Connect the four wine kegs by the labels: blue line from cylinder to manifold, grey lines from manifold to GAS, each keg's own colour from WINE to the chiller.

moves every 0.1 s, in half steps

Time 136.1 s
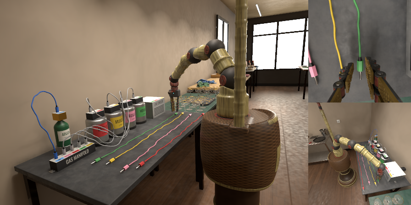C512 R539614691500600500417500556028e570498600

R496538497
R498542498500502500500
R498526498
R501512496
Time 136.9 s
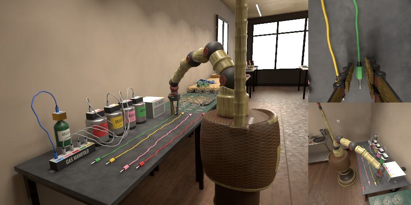C512 R539623691500600500418500557028e569504602

hold
R501496496
hold
hold
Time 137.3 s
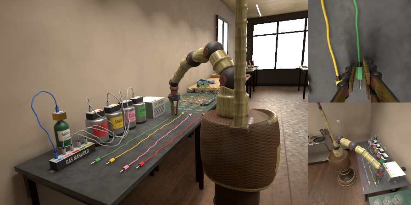C512 R539623690500600500418500557017e569504602

hold
hold
hold
hold
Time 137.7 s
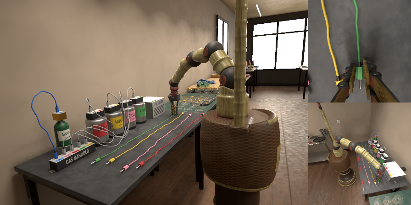C512 R539623690500600500418500557016e569504602

hold
hold
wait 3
R501494496
hold
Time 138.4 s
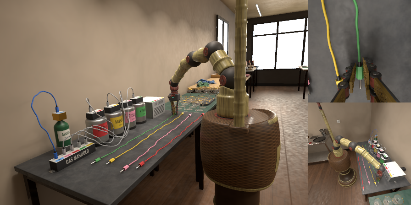C512 R539623690500600500418500557016e569504602

hold
hold
R503468494499504506500
R504438491497510516500
R501410486494520531500
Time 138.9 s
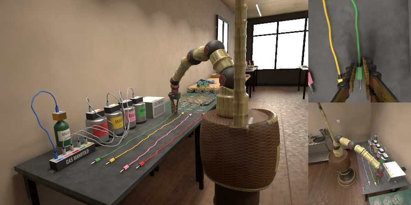C512 R539617690495600499420497560016e571499600

R496404477490530545500
R484402475487536550500
R472406473486536552500
R461410469486534554500
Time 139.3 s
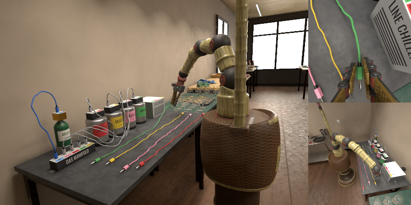C512 R535598685462592497441478578016e581485595

R455412467488536555500
R450416464488536555500
R446420462486536554500
R444422461486534554500
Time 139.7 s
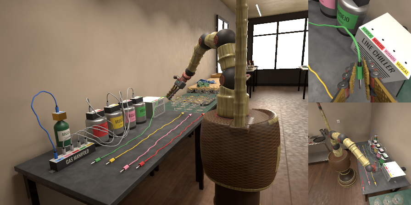C512 R524581678430571505474469591016e587477586

R446420464488534555500
R443422465488536555500
R438426471488536555500
R430436485488536553500
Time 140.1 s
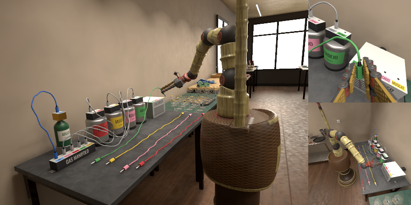C512 R512565671411541521511474596016e588472575

R420450502488536553500
R415472521488536555500
R418492536488534553500
R430520538491528541500
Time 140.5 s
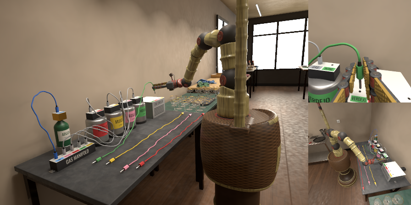C512 R494559675410510542541492591016e580480574

R444538530495520528500
R467546516
R487544504
R498532498
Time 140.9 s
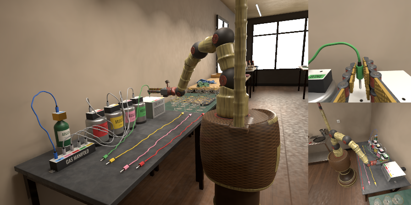C512 R486569680413500549549500587016e573492579

R501522496
R501512496
hold
hold
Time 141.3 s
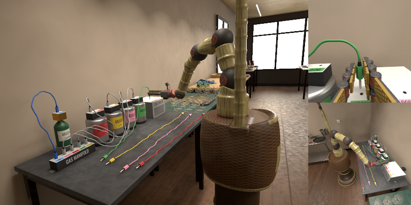C512 R486572680413500549549500587016e572494580

hold
R502506500500500502500
R504516501
R502522500
R500516498
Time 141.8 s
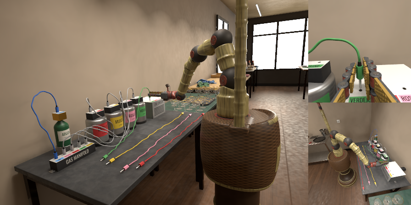C512 R486576681413500549549500587016e572497581

R501516496
R501516496
R501520496
R501522496498500498500
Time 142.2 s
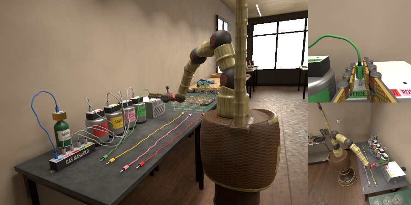C512 R486579681413499549549500587016e571500583

R501532494
R501538494495500495500
R501548492493500493500
R501558492490502490500
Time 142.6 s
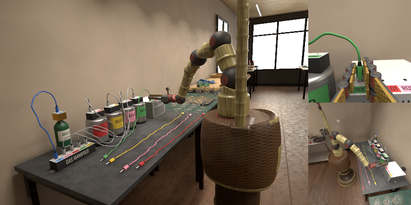C512 R486583681413500549549499587016e571503584

R502552490489500492500
R502556490488500490500
R502558490
R502554490
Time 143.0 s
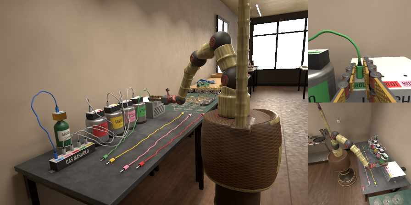C512 R486584681413500549549499587016e570504585

R501536492491500494500
R501516494494500497500
R501504496498500500500
R500496498500500500510
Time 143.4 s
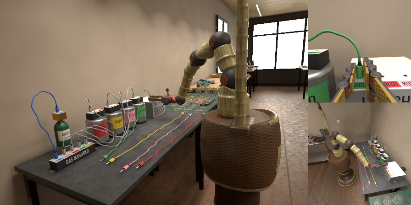C512 R486584681413500549549500587016e571503584

R500494498500500500508
hold
hold
hold
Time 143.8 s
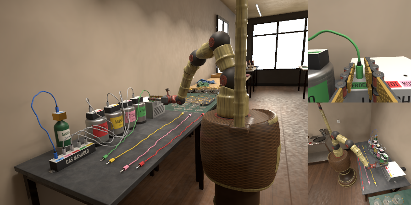C512 R486584681413500549549500587026e571503584

hold
hold
hold
hold
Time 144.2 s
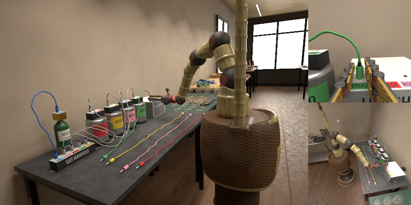C512 R486584681413500549549500587024e571503584

R528484483496504499500
R557472466491506496500
R582460450491506494500
R592456441491506492504
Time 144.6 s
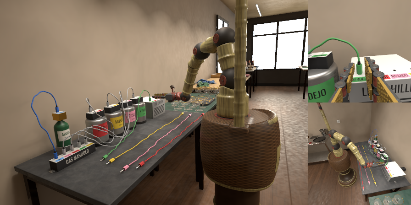C512 R499578673415505553553503585024e576492578

R592454429501498484500
R580450417511486475500
R551450397519474471500
R519450382524466470500
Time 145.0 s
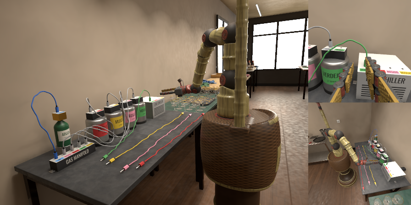C512 R513568654412516545543486589028e587475564

R488454374530458471500
R468456374533452474500
R457460376535448476500
R457462378536448478500
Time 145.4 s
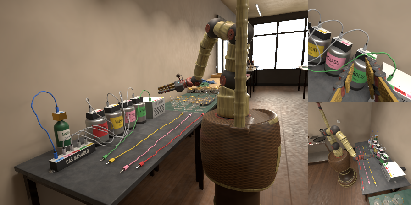C512 R506560628405526519507459591028e590463550

R460464383538448480500
R460464385540446483500
R461468391540446483500
R460474395539446485500
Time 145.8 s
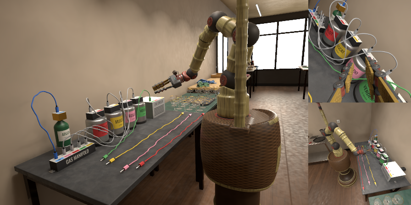C512 R498554605407537494470437571028e589457540

R459476399541446489500
R459480401540444491500
R458484405540444493500
R458486409540444495500
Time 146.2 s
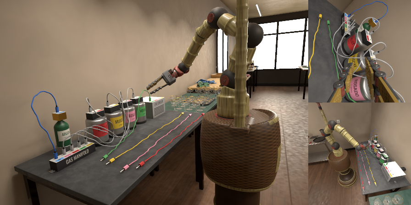C512 R489551585417548472445424533028e587453534

R457492411537446497500
R457494413537446497500
R454498416537444499500
R453498420536442501500
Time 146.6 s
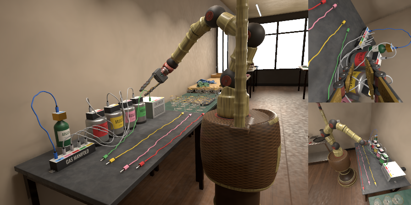C512 R480551567433560456439422488028e583452531

R453504420536444502500
R453506422536444504500
R453508424534444504500
R452510426533444506500
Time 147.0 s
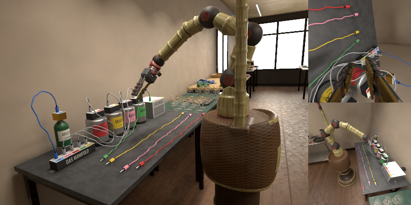C512 R469553551452571449455430445028e576452530

R450514428533444506500
R450516430533444508500
R447516432531444510500
R449520432531446510500
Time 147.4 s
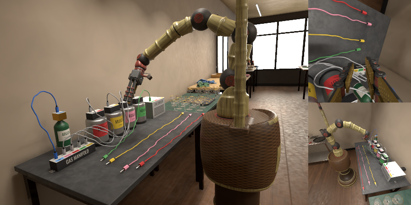C512 R458557536469581451488445417028e565454529

R447522433531446510500
R447522433530444512500
R445526433530444514500
R445532433530444514500
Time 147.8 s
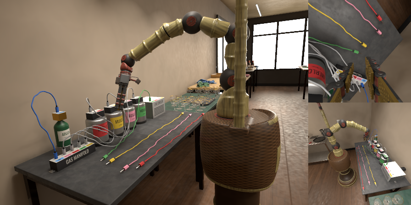C512 R445564522482590460528466410028e553458524

R447540433528444511500
R448548438529444509500
R451560442529444509500
R457572447529444509500
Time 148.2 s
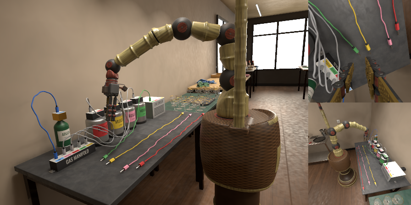C512 R434576509490596474566487426028e538465518

R465588455530444505500
R472596464528444503500
R482604476528444501500
R490602486526448501500
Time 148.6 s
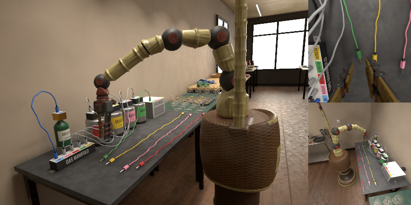C512 R427598502497600493591499458028e525478510

R497586493518462499500
R502566500513476498500
R506548503506488499500
R504538503502496498500
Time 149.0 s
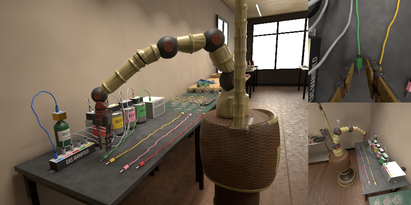C512 R427612501500600500596500474028e518487506

R504520503
R504506501500500500500
hold
R504496501
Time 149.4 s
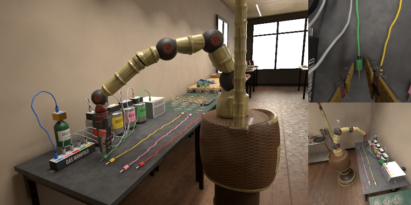C512 R427614501500600500597500474028e517489506

hold
hold
R504496503
R503496505
hold
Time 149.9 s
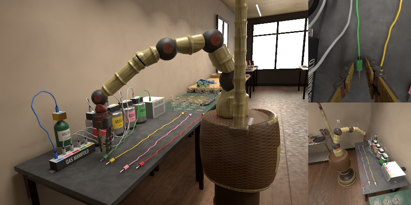C512 R427614501500600500596500474028e517489506

hold
hold
R504520501500504500500
R504540503500510500500
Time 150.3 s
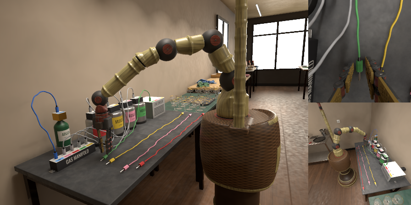C512 R427617502500600500596500472028e517490506

R504542503
R500524502
R502512500
R504504501
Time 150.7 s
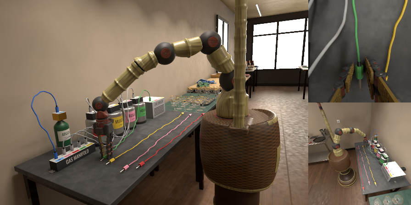C512 R427623502500600500595500469028e515494506

hold
hold
R502500500500500500472
hold
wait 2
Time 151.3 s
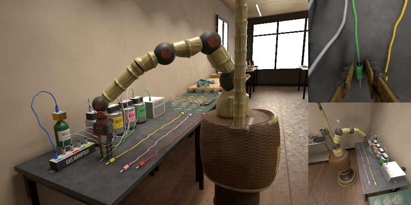C512 R427623502501600500595499470026e514495506

R502498500
hold
R504498501500500502500
hold
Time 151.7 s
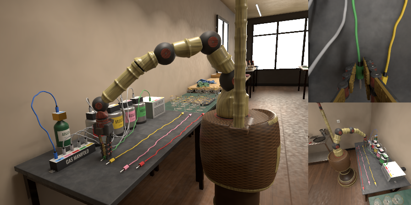C512 R427623502500600500595500469016e515495506

hold
hold
hold
hold
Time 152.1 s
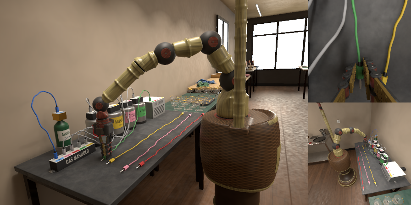C512 R427623502500600500595500469016e515495506

R506466499498506502500
R511432496493516503500
R514394492485532505500
R518376491477546504500
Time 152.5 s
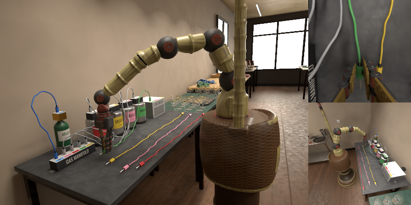C512 R429612501497600495591500458016e520485507

R516364491471554503500
R518364491467556500500
R518364489466556498500e553440522
R516362491465556500500e558444519
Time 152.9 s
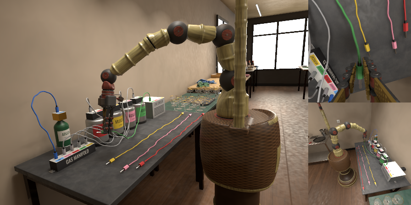C512 R432584498489597476567489426016e534469512

R519364495465554500500e564446520
R522366504464554499500e565450520
R528380525464554498500
R532398548465554494500
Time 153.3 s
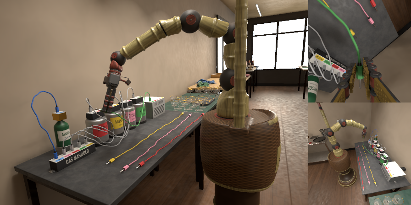C512 R436557499476588460533469411016e550457516

R534428571465554492500
R531452585467554490500
R532474591466554488500
R532484593466552488500
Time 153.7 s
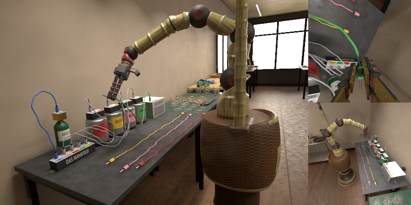C512 R443546516464579451495445416016e562452522

R534490594466552488500
R532490593466552488500
R532492593466552488500
R532492593465552490500
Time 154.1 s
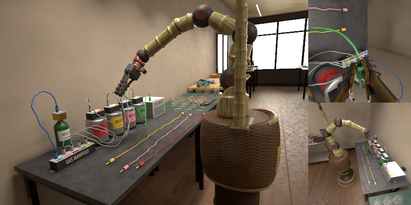C512 R449544536450569448461429442016e567451527

R534492595465552492500
R534492595465552494500
R534492595464552496500
R533492597462552497500
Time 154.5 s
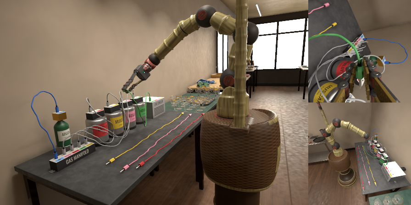C512 R456543556434559453442421482016e573450532

R533492599462552499500e516510523
R533492599461550501500e516510523
R535492600461550503500e514510525
R534490604461550503500e512508524
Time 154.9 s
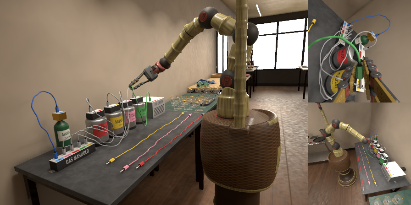C512 R462542578418546465444422528016e577452536

R536492606459550505500e511510526
R535492608460550509500e509510528
R537492610459550511500e509512530
R539490613461548513500e506514532
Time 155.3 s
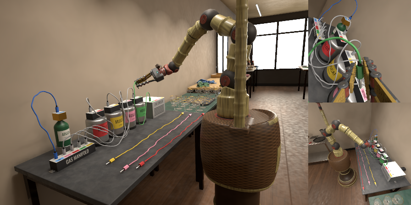C512 R470541601407534485465434567016e579453542

R540490617460548517500e506516534
R539490619460548519500e504518535
R539490623462546521500
R536490624463546524500
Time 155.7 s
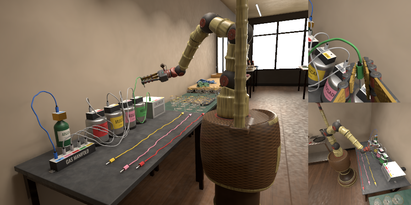C512 R478539627402520509500456590016e581457549

R524492626464542528500
R500492622468536531500
R455498604472526532500
R415508578474518530500
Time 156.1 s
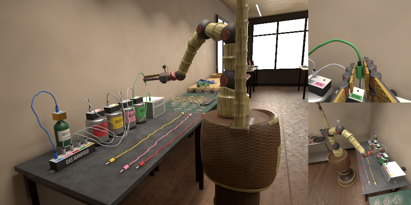C512 R478538653405505530529483594016e576465561

R404532548480510523500
R418552526487504516500
R450558509493500507500
R478554500494498501500
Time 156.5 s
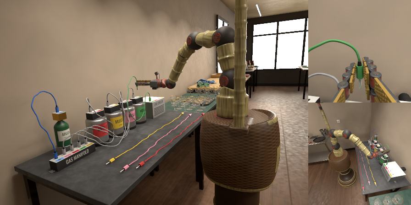C512 R462549662406497534534498594016e565478572

R493544493496498497500
R495538493496500497500
R497522493
hold
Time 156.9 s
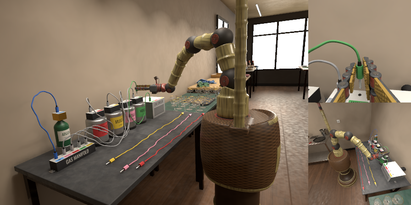C512 R461557662406499534534500594016e563483574

hold
hold
R500496498
hold
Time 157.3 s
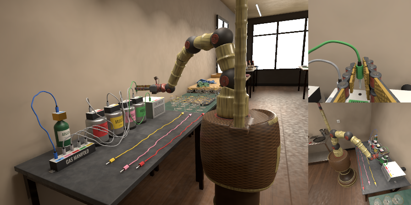C512 R461557662406500534534500594016e563483574

hold
R501506494
R501516494
R501522494
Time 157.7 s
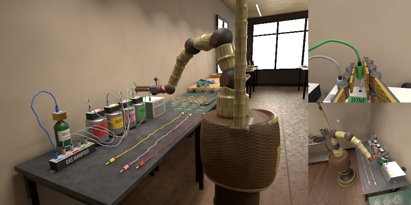C512 R461560662406500534534500594016e563484575

R501518496
R501516496
R500516498
R500518498
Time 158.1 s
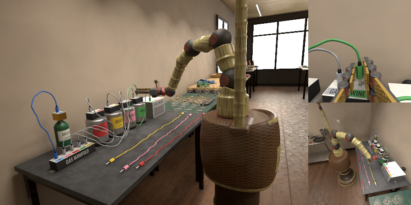C512 R461564662406499534534500594016e562487576

R503524496498500498500
R501536496497500495500
R501540494497500493500
R503548494496500491500
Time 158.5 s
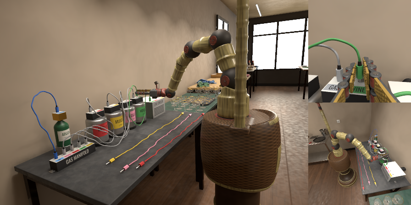C512 R461567662406499533533499594016e561489578

R503560492494500491500
R503562492490500490500
R503558492490502488500
R503560492
